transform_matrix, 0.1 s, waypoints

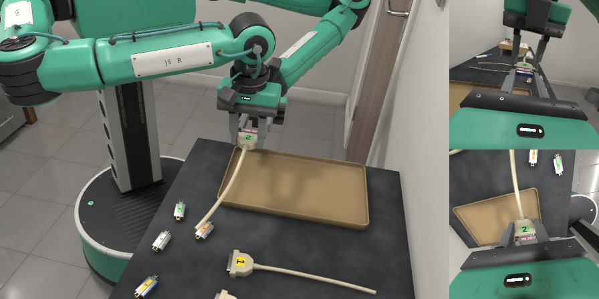R 622 30 142, 1 2 -100, -72 -69 -2, 41. L 589 64 132, 70 -71 0, -71 -70 0, 37. Camera 1162 -344 609, -69 41 -60, 50 86 2
right matrix: 0.694 -0.720 0.014 0.622 -0.720 -0.694 0.020 0.030 -0.004 -0.024 -1.000 0.142; gripper: 0.041
left matrix: -0.006 -0.710 0.704 0.589 0.001 -0.704 -0.710 0.064 1.000 -0.003 0.005 0.132; gripper: 0.037

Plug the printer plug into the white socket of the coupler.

right matrix: 0.693 -0.720 0.021 0.622 -0.721 -0.693 0.015 0.030 0.004 -0.025 -1.000 0.142; gripper: 0.031
left matrix: 0.008 -0.711 0.703 0.590 0.000 -0.703 -0.711 0.064 1.000 0.006 -0.006 0.132; gripper: 0.060
